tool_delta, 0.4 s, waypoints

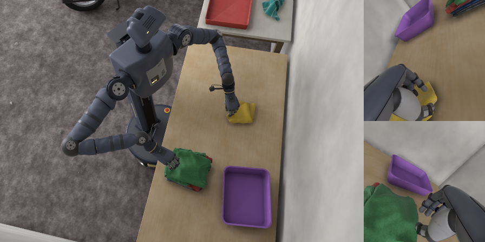R -78 1410 478, 27 95 -15, 83 -31 -46, 20, tips 15 29 124, 21 65 126, 4 65 125, -13 64 121, -27 66 109. L 247 1552 837, 1 100 -5, -28 6 96, 14, tips 15 -26 124, 15 -68 126, 6 -44 74, -10 -40 66, -21 -39 59. Base. Camera 2382, -2 89 45, 100 2 0

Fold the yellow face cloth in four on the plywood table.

R500500500500500500499t500499500i500500500m500500500r500500500l500500500 L501499527500499502499t500500500i500500500m500500500r500500500l500500500 B500500500
